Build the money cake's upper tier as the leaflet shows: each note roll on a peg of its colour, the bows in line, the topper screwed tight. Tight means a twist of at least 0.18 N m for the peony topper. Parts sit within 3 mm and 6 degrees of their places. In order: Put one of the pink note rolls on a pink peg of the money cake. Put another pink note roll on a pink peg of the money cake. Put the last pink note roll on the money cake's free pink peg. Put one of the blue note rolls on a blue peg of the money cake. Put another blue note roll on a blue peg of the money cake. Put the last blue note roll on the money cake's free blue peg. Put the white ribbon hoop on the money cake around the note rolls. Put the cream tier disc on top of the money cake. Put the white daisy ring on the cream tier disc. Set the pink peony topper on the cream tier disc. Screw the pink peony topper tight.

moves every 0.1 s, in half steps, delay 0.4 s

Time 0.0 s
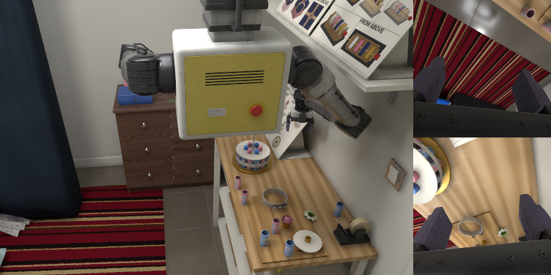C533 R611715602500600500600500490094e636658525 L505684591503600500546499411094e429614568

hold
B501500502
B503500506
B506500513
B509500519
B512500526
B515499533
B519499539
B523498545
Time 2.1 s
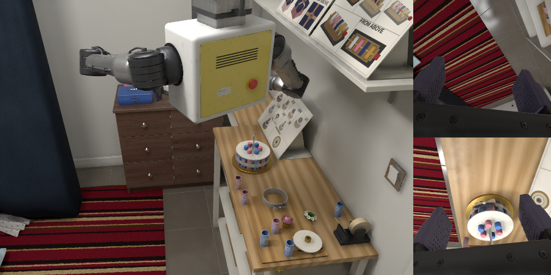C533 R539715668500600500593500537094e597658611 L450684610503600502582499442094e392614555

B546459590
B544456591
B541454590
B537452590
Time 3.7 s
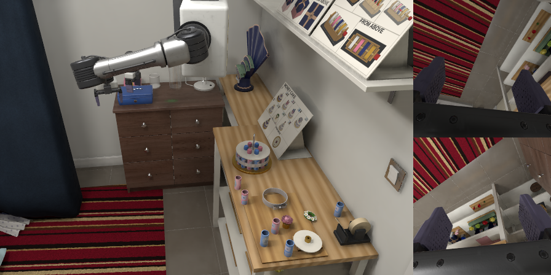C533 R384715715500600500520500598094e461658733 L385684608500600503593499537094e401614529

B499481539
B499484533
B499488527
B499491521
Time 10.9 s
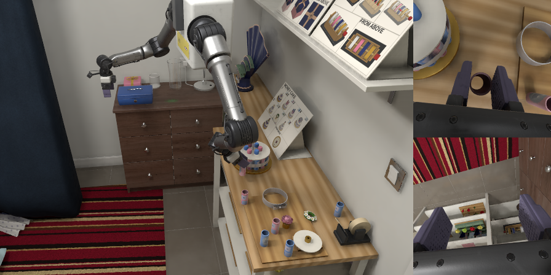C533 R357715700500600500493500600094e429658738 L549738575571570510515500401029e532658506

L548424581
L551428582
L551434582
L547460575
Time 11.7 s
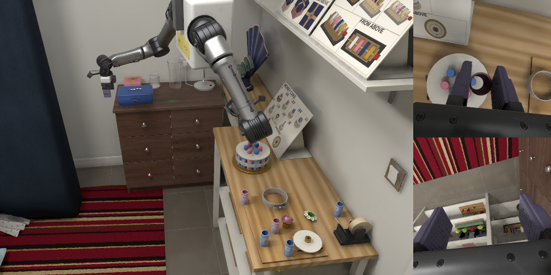C533 R357715700500600500493500600094e429658738 L569710607571570510515500401029e548663523

hold
L502526499
L500554500
L499568498
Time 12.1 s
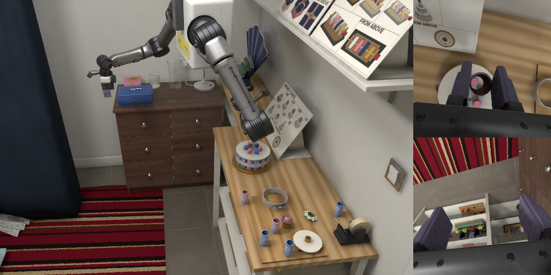C533 R357715700500600500493500600094e429658738 L572709612571569510515500401029e549665527

L498566501
L499566498
L498564501
L500550500
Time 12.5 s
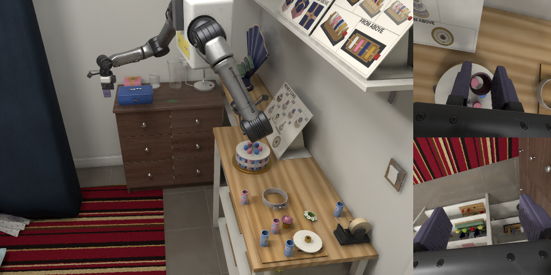C533 R357715700500600500493500600094e429658738 L572716612571569510514500401029e548666528

L500536500
L499528498
L499524498500500500515
L500516500500500500504
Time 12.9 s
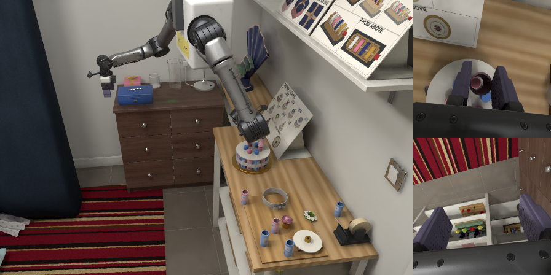C533 R357715700500600500493500600094e429658738 L572731612571569511515500401029e545669531

L500508500
hold
hold
hold
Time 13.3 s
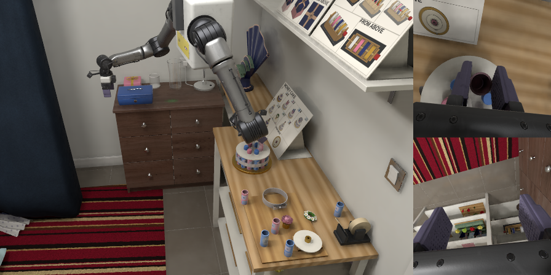C533 R357715700500600500493500600094e429658738 L572735612571569511515500401029e545670532

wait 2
L500468500e500496488
L500436496e505486476
L493426472500502500500
L484440445
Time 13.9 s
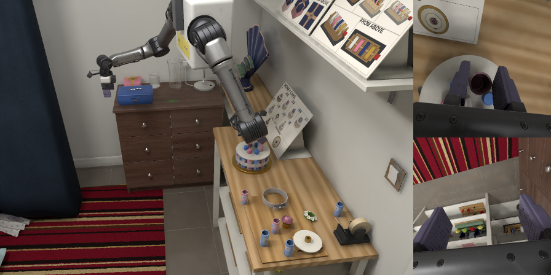C533 R357715700500600500493500600094e429658738 L572736612571569511515500401033e544671532

L474476418500502500500
L470510402500504500516
L467530394
L465534393500504500500
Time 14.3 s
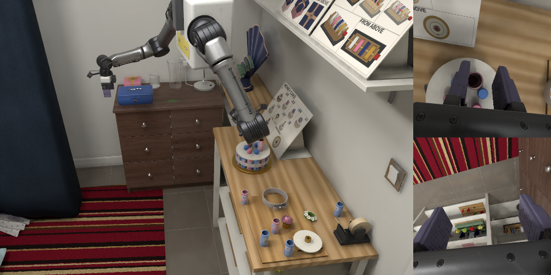C533 R357715700500600500493500600094e429658738 L570723607571569510514500401033e545666525

L467534394
L467534394500504500500
L467534394
L466534395498504501500
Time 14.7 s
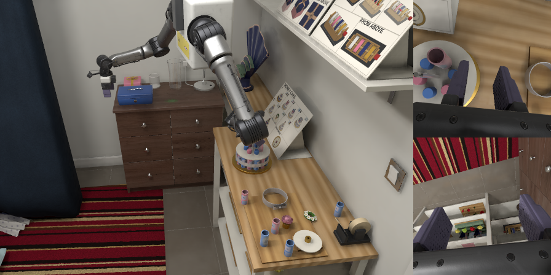C533 R357715700500600500493500600094e429658738 L564727586571569509512500401046e540658510

L466534395498504501500
L467534397500504500500e471470463
L467536397
L467538397500504500500
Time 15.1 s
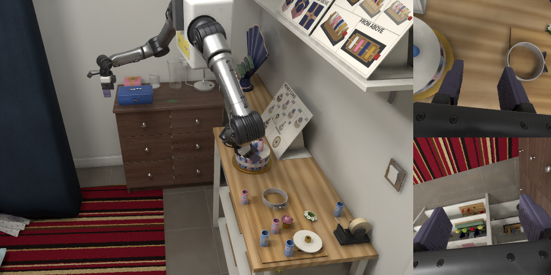C533 R357715700500600500493500600094e429658738 L557734565571570507509500400049e535650499

L472538410
L476538428
L484526458
hold
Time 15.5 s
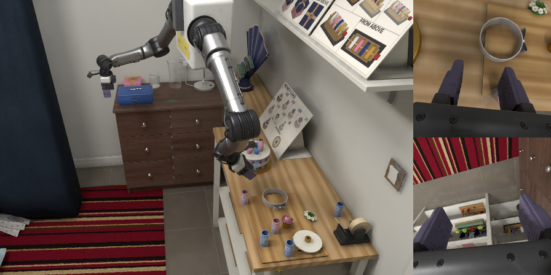C533 R357715700500600500493500600094e429658738 L550741543572570505507500400049e530644493

hold
L501500502
hold
hold
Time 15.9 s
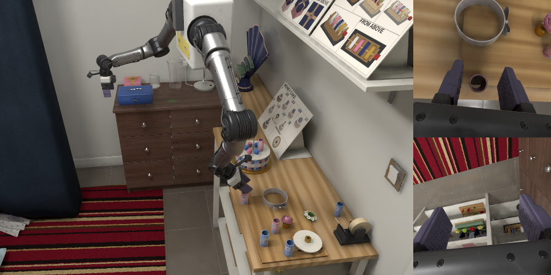C533 R357715700500600500493500600094e429658738 L546746533572569505506500400049e528644492

hold
L501500502
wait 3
L500526500
L500548500500502500473
L499544503
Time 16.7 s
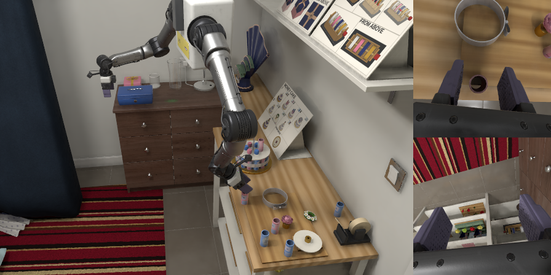C533 R357715700500600500493500600094e429658738 L547746534572570505506500400049e528644492

L498520501
L501506497
hold
hold
